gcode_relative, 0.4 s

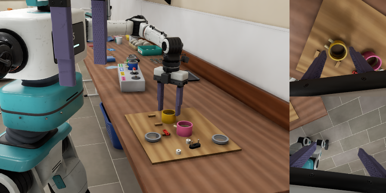R 357 -362 391, 0 0 -100, 0 -100 0, 128. L 418 267 57, 0 0 -100, 92 -40 0, 70. Base. Camera 575 -839 531, -21 91 -35, 97 23 1

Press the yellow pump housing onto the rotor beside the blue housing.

T2 G91 G1 X0.1 Y-0.2 Z-9.4
